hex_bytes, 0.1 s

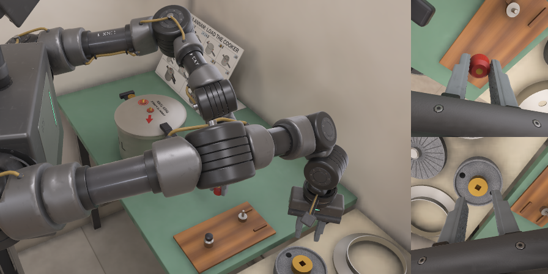R 262 791 650, 0 100 0, -98 0 22, 32. L 64 829 827, 1 100 0, 86 -1 -51, 25. Base. Camera 988, 2 62 78, 100 -3 0

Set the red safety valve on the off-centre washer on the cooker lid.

800800800800800800B6A8AB72D72D80780068DD38800800800
